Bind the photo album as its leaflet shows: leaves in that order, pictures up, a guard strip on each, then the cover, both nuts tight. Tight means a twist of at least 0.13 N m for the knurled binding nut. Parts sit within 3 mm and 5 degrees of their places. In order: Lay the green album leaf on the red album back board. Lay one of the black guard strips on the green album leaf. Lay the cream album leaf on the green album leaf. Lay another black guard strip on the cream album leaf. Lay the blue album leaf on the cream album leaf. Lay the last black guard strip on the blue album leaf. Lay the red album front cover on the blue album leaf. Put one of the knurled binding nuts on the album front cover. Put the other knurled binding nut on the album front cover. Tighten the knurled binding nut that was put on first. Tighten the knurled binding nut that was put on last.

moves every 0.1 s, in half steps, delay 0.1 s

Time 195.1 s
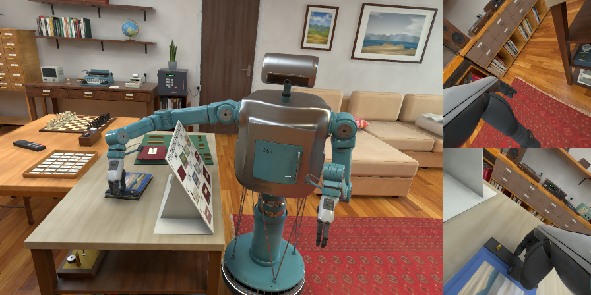C521 R412644484512599505494506400000t518536605i519554608m507545564e440591568 L599659460504599516527483595096t515512623i521394624m504394625e641649520

R499502499i500497499
R497500500t500501500
hold
R500500503t500501500i500497499
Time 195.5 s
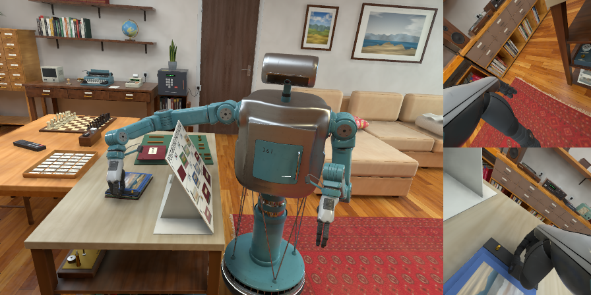C521 R412644484512599505494506400000t518538604i519552607m507545564e440591567 L599659460504599516527483595096t515512623i521394624m504394625e641649520

hold
R501500501
Rt500502500
hold
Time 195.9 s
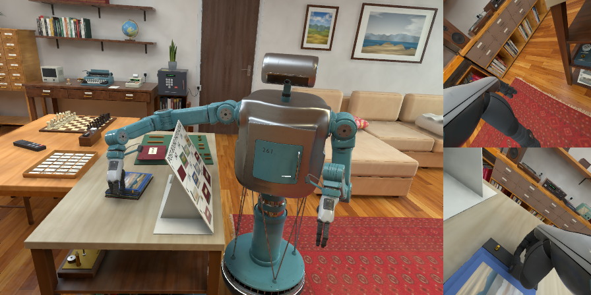C521 R412644484512599505494506400000t518539605i519552607m507545564e440591568 L599659460504599516527483595096t515512623i521394624m504394625e641649520

hold
Ri500497499
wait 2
R500486500t500502500
R499472501
R491462514498504504500i501497498e501490516
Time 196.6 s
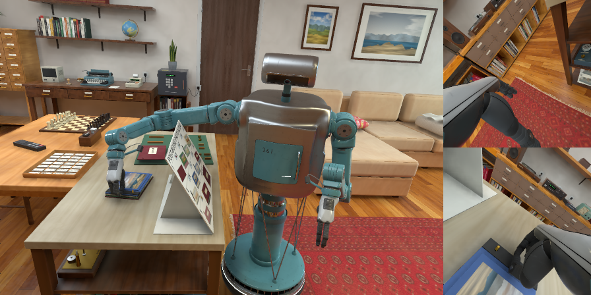C521 R412644484512599505494506400000t518539605i519551608m507545564e440591568 L599659460504599516527483595096t515512623i521394624m504394625e641649520

R482462530497508508500e509512530
R471474548495514513500
R462484556495516515500i500497498
R467490549497514511500
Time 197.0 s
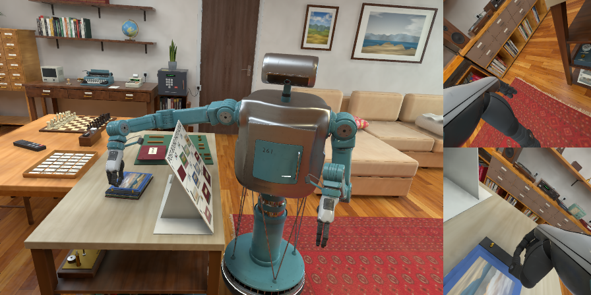C521 R408637490507600503488503401000t518539605i520551607m507545564e442593574 L599659460504599516527483595096t515512623i521394624m504394625e641649520

R477494534497510508500
R488496516
hold
hold
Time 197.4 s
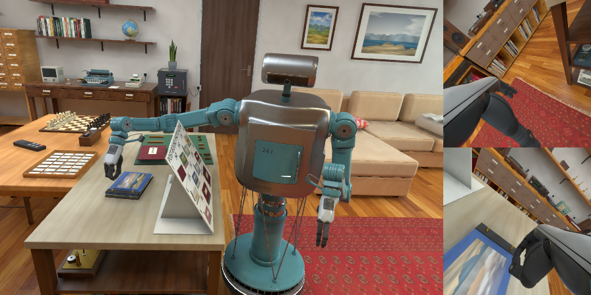C521 R402635498500600500481500402000t518539606i519551607m507545564e445599579 L599659461504599516527483595096t515512623i521394624m504394625e641649520

hold
hold
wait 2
R506502503500506500500t500500499i500499499m500499501
R514502509500514500500t500493502i499509501m500500502
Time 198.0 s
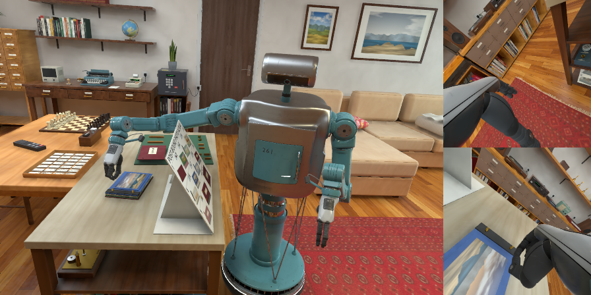C521 R402635498500600500481500402000t518539606i519551607m507545564e445599579 L599659460504599516527483595096t515512623i521394624m504394625e641649520

R522500518500524500500t499486500i498516500m500499507
R527500530500532500500t499482501i498519500m500499505
R528500545500536500500t499487501i498516500m499500506
R526500561500538500500t500493501i499509500m499500504
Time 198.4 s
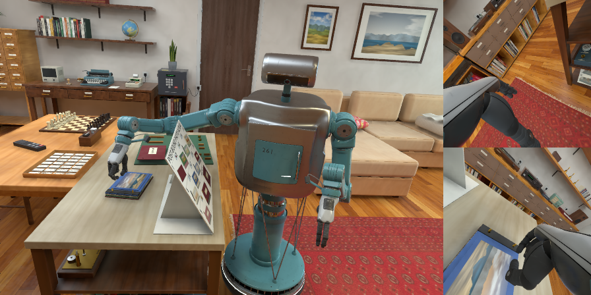C521 R407635502500600500462500407017t517524606i517568607m507543570e452606586 L599659460504599516527483595096t515512623i521394624m504394625e641649520

R524500573501538501500t500497500
R522500583501538501500
R520500593501538499500
R518500603501538499500
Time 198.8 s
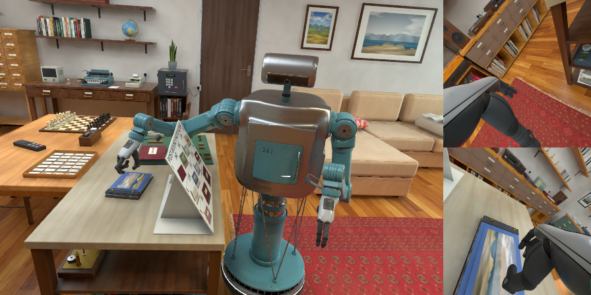C521 R411635516499600499441499419025t517519607i517574607m506544574e460613594 L599659460504599516527483595096t515512623i521394624m504394625e641649520

R516500607501538499500e570520550
R515500608501536499500e571514549
R513502610501534499500
R512502611500534500500
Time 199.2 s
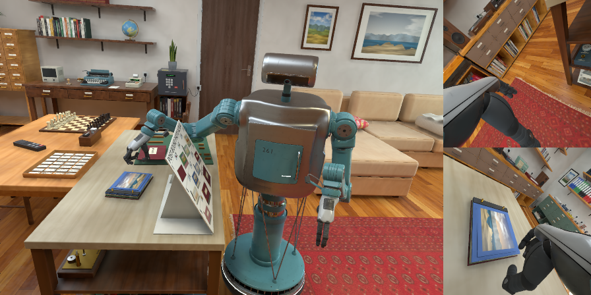C521 R415635538499600499421499439025t517519607i517574607m506544574e475618604 L599659460504599516527483595096t515512623i521394624m504394625e641649520

R511500609500534500500
R509500611501532499500
R508500609501530499500
R508500609503530500500
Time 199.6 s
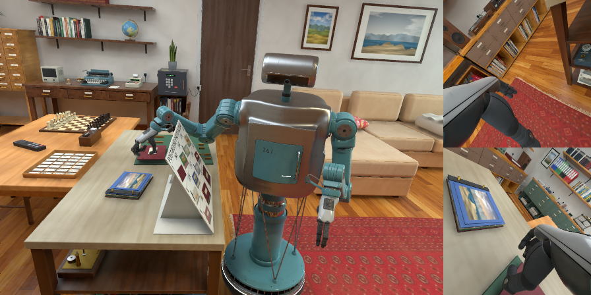C521 R417635562499600499408499460025t517519607i517574607m506544574e490620611 L599659460504599516527483595096t515512623i521394624m504394625e641649520

R508500607501530501500
R507500599500528500500
R505500577500522500500
R503502551501514499500
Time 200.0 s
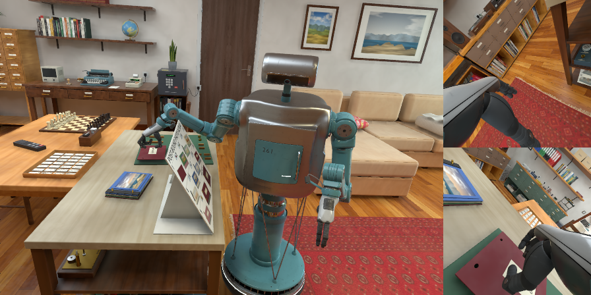C521 R418635584499600499402499480025t517519607i517574607m506544574e502619615 L599659460504599516527483595096t515512623i521394624m504394625e641649520

R502502526
R501500510
hold
R500500500500502500500
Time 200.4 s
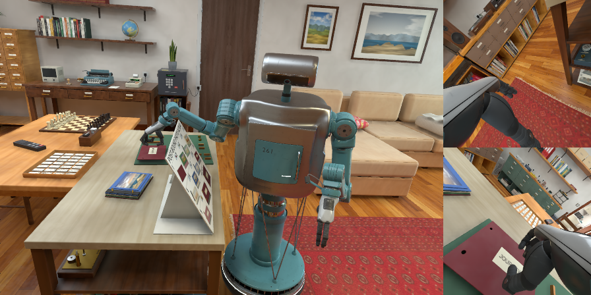C521 R419635591500600500401499487025t517519607i517574607m506544574e504619616 L599659460504599516527483595096t515512623i521394624m504394625e641649520

hold
hold
Rt500499501i500503501m500500501
Rt500490509i499513505m500504513
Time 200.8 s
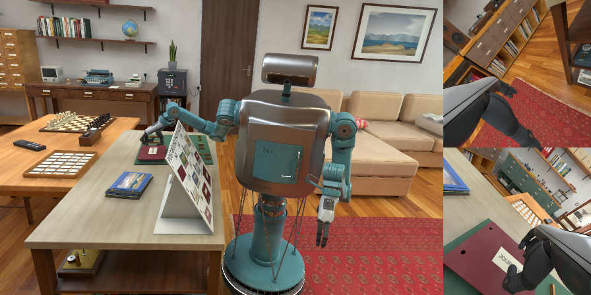C521 R419635591500600500401500488025t517519607i517574607m506544574e504619615 L599659460504599516527483595096t515512623i521394624m504394625e641649520

Rt500474514i501535506m498527535
Rt500459507i503545500m498565537
Rt499458493i505538494m499578519
Rt497471487m500555500
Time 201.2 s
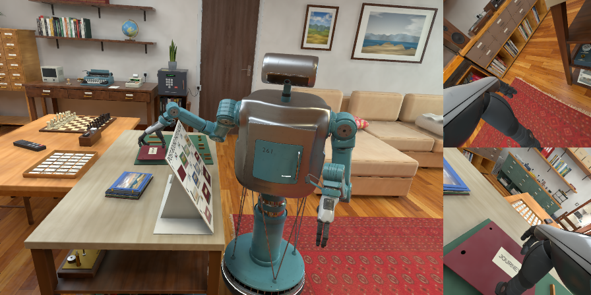C521 R419635591500600500401500487096t517486620i518616613m503587616e504619615 L599659460504599516527483595096t515512623i521394624m504394625e641649520

Ri502508496m501524494
Rt500495495m500510495
Rt501498497
R500508497t501504504i501496504m500498503
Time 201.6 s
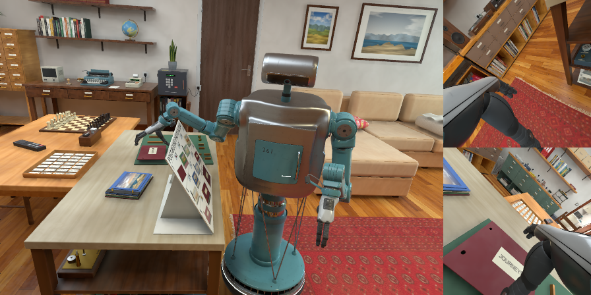C521 R419635591500600500401499487096t515464607i521629607m504628609e504619615 L599659460504599516527483595096t515512623i521394624m504394625e641649520

R499520496500498500500
R499530496t500503503i500498502m500498501
R499536496t500505502i500496502m500498500
R499538496t500501500i500498501m500499501
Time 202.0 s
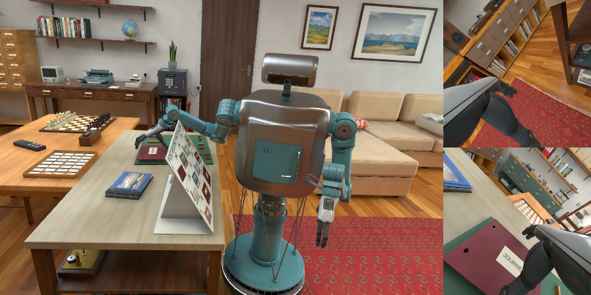C521 R419639591500600500401500487096t515468611i521626611m504626612e505620614 L599659460504599516527483595096t515512623i521394624m504394625e641649520

R499534499t500502501i500497502
R500522500t500507504i500494503m500497501
R500510500t500511507i500491505m500495502
Rt500507504i500496502m500497501
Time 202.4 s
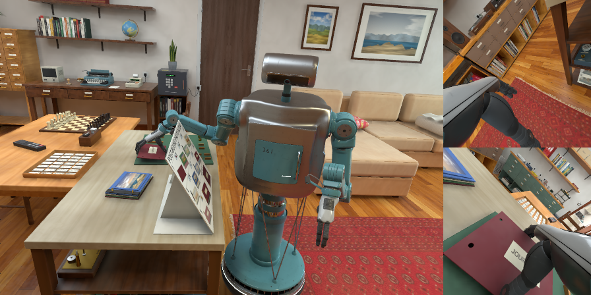C521 R419645590500600500401500487096t515471612i521621613m504623613e507623613 L599659460504599516527483595096t515512623i521394624m504394625e641649520

Rt500501501i500501500m500501500
Rt500500499
hold
Rt500503502i500498501
Rm500499501
Ri500499501
hold
R500500500
hold
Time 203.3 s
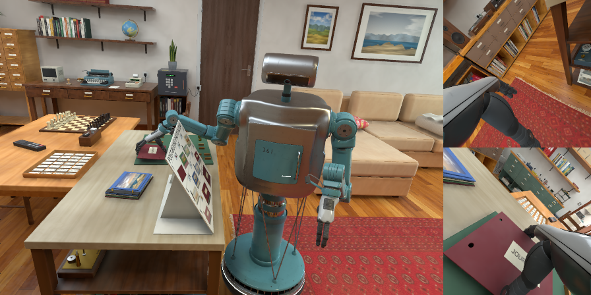C521 R419645590500600500401500487096t515470612i521622613m504622614e507623613 L599659460504599516527483595096t515512623i521394624m504394625e641649520

R499498501t500503502i500497501
R499496501
R500490500
R500482500m500499500
R500470500t500502501i500498501
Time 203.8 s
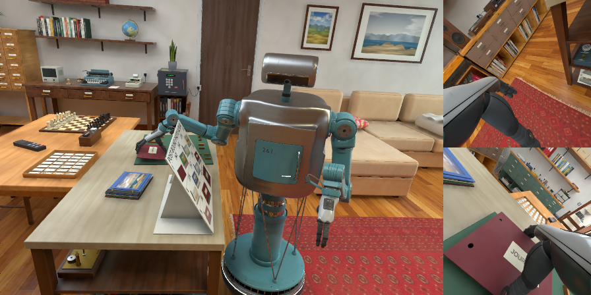C521 R419644590500600500401500487096t516472614i521620614m504622614e507622613 L599659460504599516527483595096t515512623i521394624m504394625e641649520

R500462500t500502501i500498501m500499501
R500464500t500503502i500498502m500498502
R500474500t499500500i500503499m500500501
R500486500t500503502i500498503m500497503
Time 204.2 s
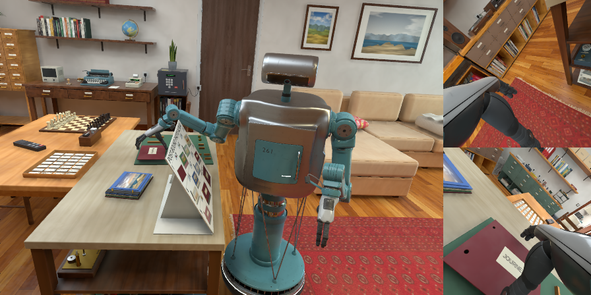C521 R419637590499600500401499487096t516475615i521618615m504621615e505620615 L599659460504599516527483595096t515512623i521394624m504394625e641649520

Rt500503502i500498502m500496503
Ri500496503m500496503
Rt500502501i500495503m500495503
Rt500502501m500496503
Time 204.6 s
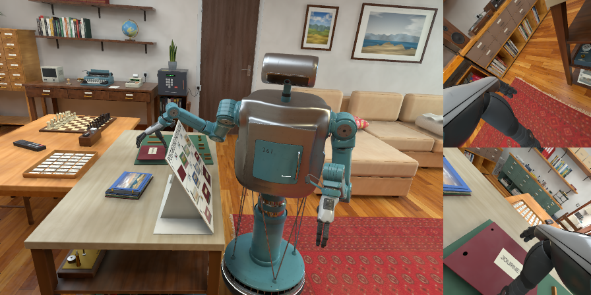C521 R419635590499600500401499487096t515478617i521617618m504617619e504619615 L599659460504599516527483595096t515512623i521394624m504394625e641649520

Rt500502501i500497502
Rt500502501i500498501
Rt500499500i500499500
Rt500503501i500497501m500498501
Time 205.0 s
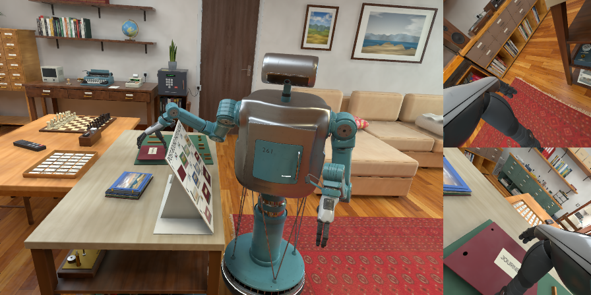C521 R419636590499600500401499487096t515481619i521612620m504613622e504619615 L599659460504599516527483595096t515512623i521394624m504394625e641649520

Rt500494497i500508495m500508495
Rt501488492i500514490m500514490
Rt500487492i500514490m500513490
Rt499492494i500508494
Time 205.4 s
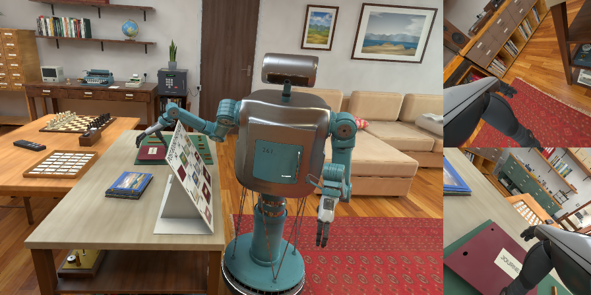C521 R419636590500600500401499487096t516470613i521623612m504624613e504619615 L599659460504599516527483595096t515512623i521394624m504394625e641649520

Rt499497497
hold
R500506500
R501520501
R501530501
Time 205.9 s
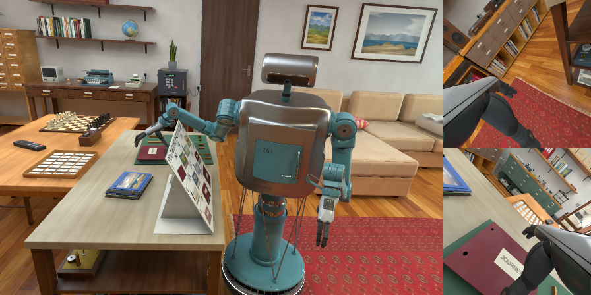C521 R419637590500600500401500487096t515467610i521626610m504627611e505620615 L599659460504599516527483595096t515512623i521394624m504394625e641649520

R501532501
R501530501
R500528500
R500520500
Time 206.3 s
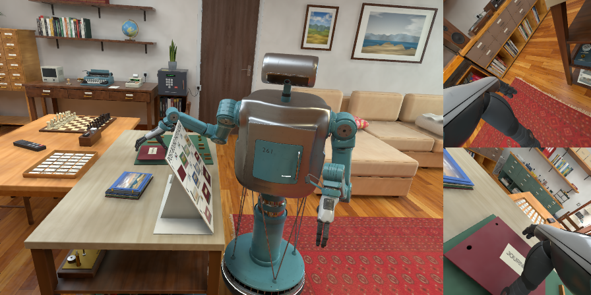C521 R419643591500600500401500487096t515467610i521626610m504627611e507622613 L599659460504599516527483595096t515512623i521394624m504394625e641649520

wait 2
R500500500
hold
Rt500503502i500498502m500498502
Rt500509506i500492506m500492506
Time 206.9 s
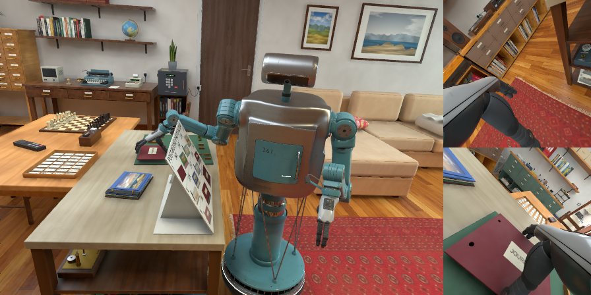C521 R419645590499600500401499487096t515467610i521626610m504627611e508623613 L599659460504599516527483595096t515512623i521394624m504394625e641649520

Rt500512508i500488509m500488509
Rt500507505i500488508m500488508
Rt501499499i500500499m500503497
R500504500t501501500i500499499m500504496
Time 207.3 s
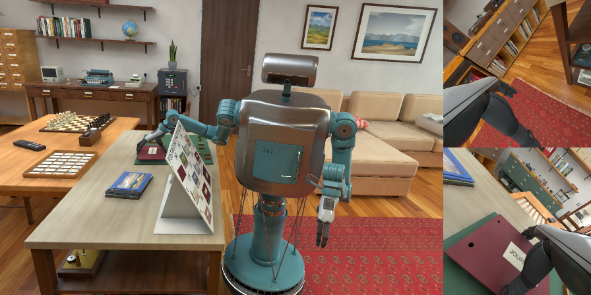C521 R419644590499600500401499487096t515472614i521620616m504618619e507623613 L599659460504599516527483595096t515512623i521394624m504394625e641649520

Rt500504502m500504496
Ri500498501m500498500
hold
Ri500497502
Rt499504502i500496502m500498501
R500500500t499505503i500495503m500498502
Rt499506503i500495503m500498502
R500498500t500507503i500494503m500497501
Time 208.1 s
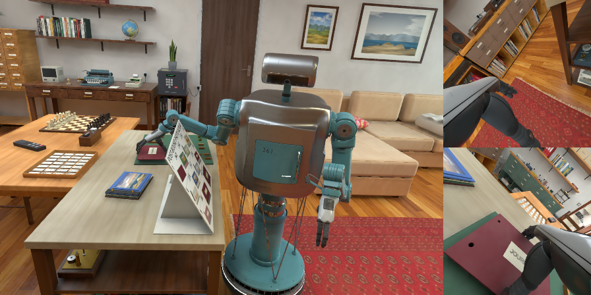C521 R419645590499600500401499487096t515473615i521620615m504620617e507623613 L599659460504599516527483595096t515512623i521394624m504394625e641649520

R500498500500498500500t500507503m500497501
R500496500t500507503i500493503m500496501
hold
R500496500
R500496500
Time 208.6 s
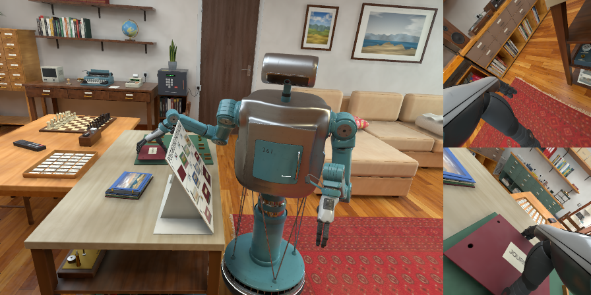C521 R419644590499600500401499486096t515474615i521619615m504619617e507622613 L599659460504599516527483595096t515512623i521394624m504394625e641649520

hold
hold
hold
R500496500
R500494500
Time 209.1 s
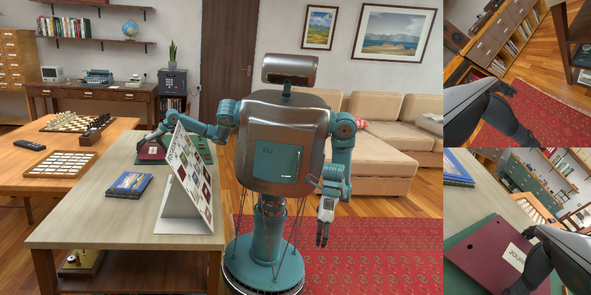C521 R419644590499600500401499486096t515475615i522619615m504619617e507622613 L599659460504599516527483595096t515512623i521394624m504394625e641649520

R500488500
R500482500
R500476500
R500472500
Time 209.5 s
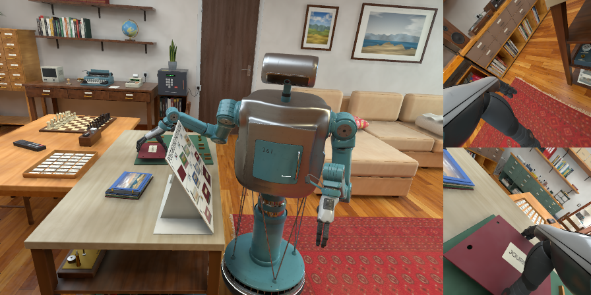C521 R419640590499600500401499486096t515475615i522619615m504619617e506621614 L599659460504599516527483595096t515512623i521394624m504394625e641649520

R499474499
R500476500
R500482500
R500488500
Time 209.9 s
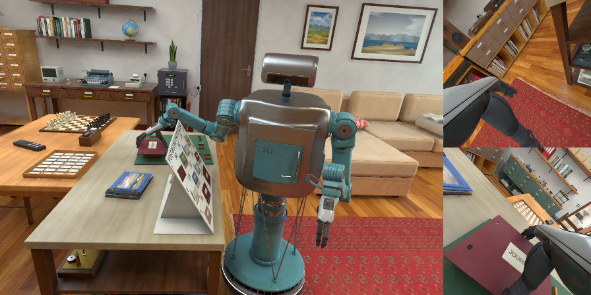C521 R419636590499600500401499486096t515475615i522619615m504619617e505619615 L599659460504599516527483595096t515512623i521394624m504394625e641649520

R500492500
hold
hold
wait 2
R498500483500502500500t500505503i499495503m501496502
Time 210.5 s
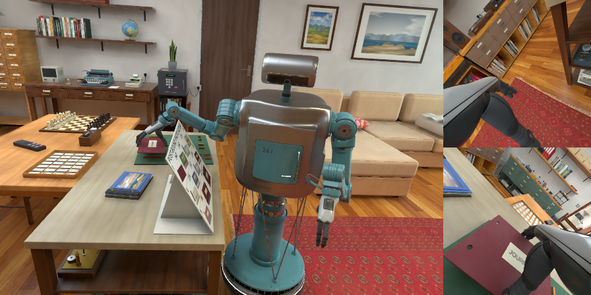C521 R419634590499600500401499486096t515475615i522619615m504619617e504618616 L599659460504599516527483595096t515512623i521394624m504394625e641649520

R496502460500504500500
R495502432500506500500e468516483
R494502411500508500500e454520477
R496504398500510500500
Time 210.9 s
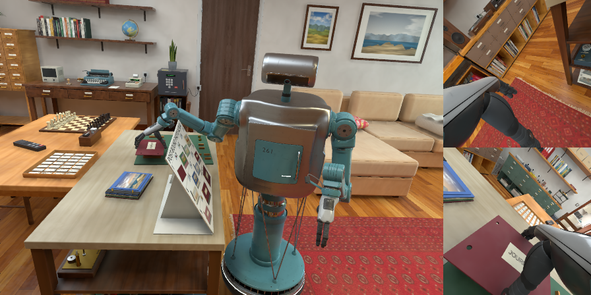C521 R418635583499600500401499488096t515474615i521619616m505618618e500620614 L599659461504599516527483595096t515512623i521394624m504394625e641649520

R496504392500510500500
R495502391500508500500
R492502391500508500500
R492504391500510500500
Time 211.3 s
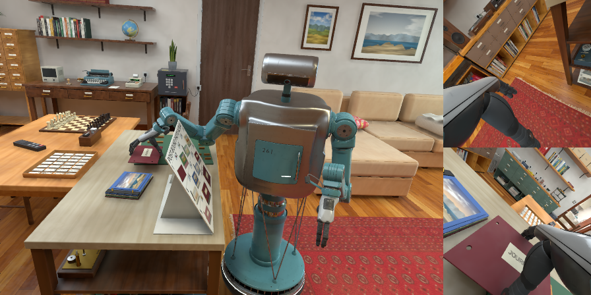C521 R417636560499600500400499495096t515474615i521619616m505618618e487623607 L599659460505599516527483595096t515512623i521394624m504394625e641650520

R495502391500510500500
R495502391499508499500
R494504392499508499500
R494504395500508500500e427476431
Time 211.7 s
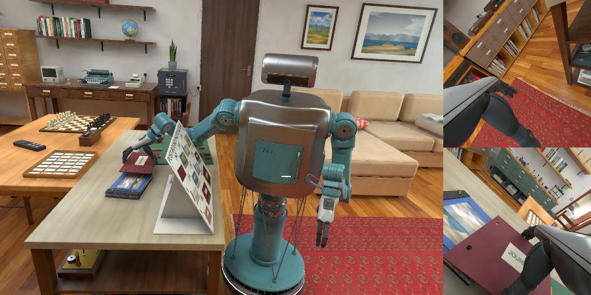C521 R416636537500600500400500502096t515474615i521619616m505618618e470622595 L599659460505599516527483595096t515512623i521394624m504394625e641650520

R496502404500508500500e434472433
R498500426500506500500
R498502450497504500500
R498500474497502500500
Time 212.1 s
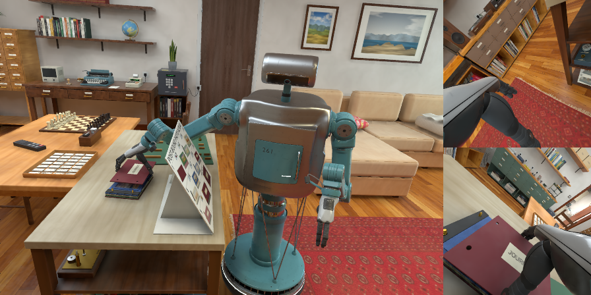C521 R415637518500600501400500509096t515474615i521619616m505618618e456617581 L599659460505599516527483595096t515512623i521394624m504394625e641649520

hold
hold
Rm499497501
hold
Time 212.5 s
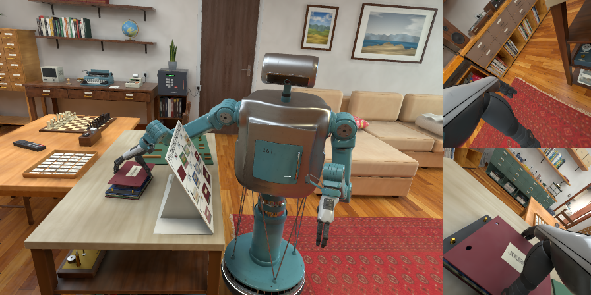C521 R415637514500600500400500510096t515474615i521619616m505618618e454617579 L599659460504599516527483595096t515512623i521394624m504394625e641649520

hold
hold
R499500482
R500502465
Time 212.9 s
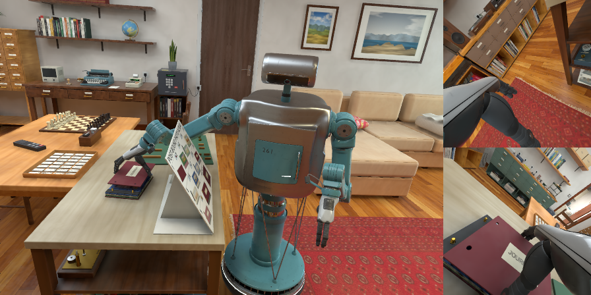C521 R415637514500600500400500510096t515474615i521619616m504618618e455617579 L599659460504599516527483595096t515512623i521394624m504394625e641649520

R497504464
R498508477
R498506489
hold
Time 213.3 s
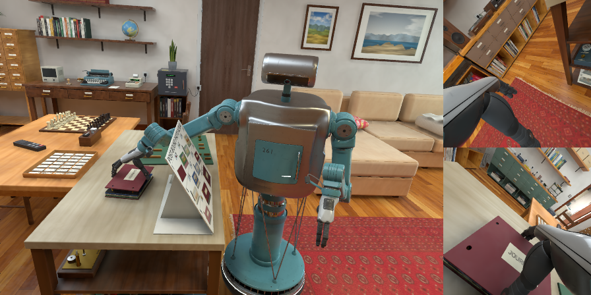C521 R415638508500600500400500510096t515474615i521619616m504618618e452615573 L599659460504599516527483595096t515512623i521394624m504394625e641649520

R500500497
hold
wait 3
R499500499500498500500i500496501m501497501
R496502498500496500500
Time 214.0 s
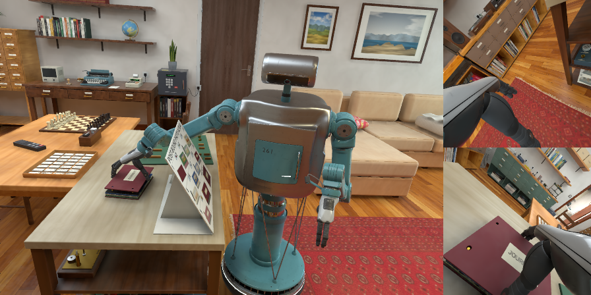C521 R415639507500600500400500509096t515474615i521619616m504618618e452615573 L599659460504599516527483595096t515512623i521394624m504394625e641649520

R497502500
R500502500
R501502501
R501504501
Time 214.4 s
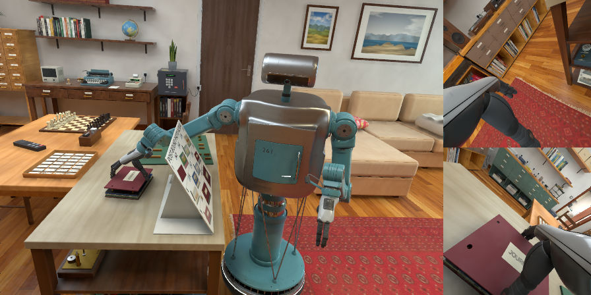C521 R414639507500600500400500508096t515474615i521619616m504618618e452615573 L599659460504599516527483595096t515512623i521394624m504394625e641649520

R500504500
R499506499
R500506500
R500508500
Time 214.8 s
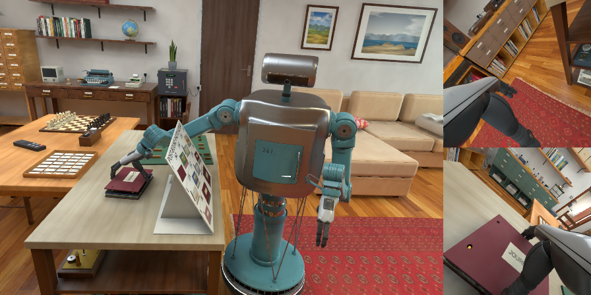C521 R414640507500600500400500508096t515474615i521619616m504618618e452616574 L599659460504599516527483595096t515512623i521394624m504394625e641649520

R500506500
R500508500
R500508500
R500508500
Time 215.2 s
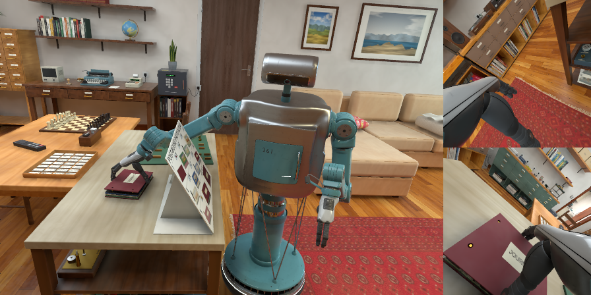C521 R414642507500600500400500508096t515474615i521619615m504618618e453616574 L599659460504599516527483595096t515512623i521394624m504394625e641649520

R500506500t499505502
R500504500
hold
hold
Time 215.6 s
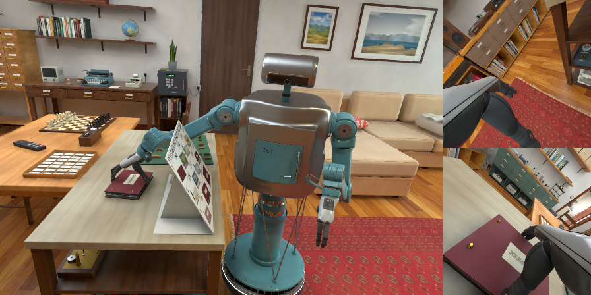C521 R414643507500600500400500508096t515474615i521620615m504619617e453617574 L599659460504599516527483595096t515512623i521394624m504394625e641649520

hold
Rt500502501i500498501m500498500
Rt500499500i500500501m500499500
Rt500499499i500501499m500501499
Rt498498499i500501499m500502499
Rt499497498i500502497m500502498
Rt500497498i500503498m500503498
Rt501496496i500504497m500505496
Rt501497497
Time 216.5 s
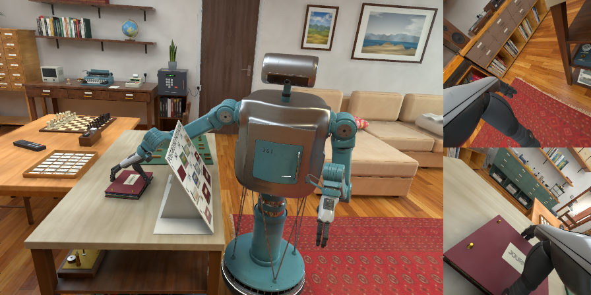C521 R414643507500600500400500508096t514471613i521622613m504621615e453617574 L599659460504599516527483595096t515512623i521394624m504394625e641649520

hold
hold
R500492500
R500474500
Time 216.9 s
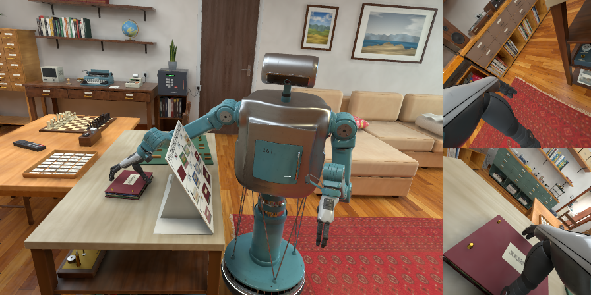C521 R414643507500600500400500508096t515468610i521625611m504625612e453617574 L599659460504599516527483595096t515512623i521394624m504394625e641649520

R496462517500494500500
R486460548500484500500
R480472576501476499500
R479484595501472499500
